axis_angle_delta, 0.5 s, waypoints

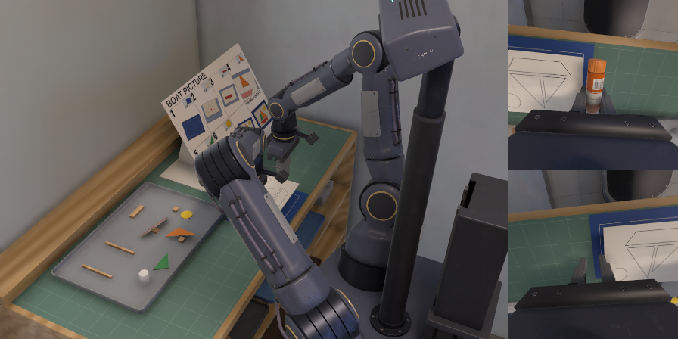R 386 -341 56, 0 -1 -100, 0 100 -1, 23. L 388 -139 56, 0 2 -100, -1 100 2, 22. Base. Camera -155 877 1053, 37 -71 -60, -89 -45 -1

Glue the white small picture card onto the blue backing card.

right position: -0.2 -0.1 -2.9; rotation: 0.99 0.01 -0.10 0.4; gripper: 2.4
left position: -0.4 -0.7 -2.8; rotation: -0.97 -0.24 -0.09 1.5; gripper: 0.0
base: 0.0 0.0 0.0
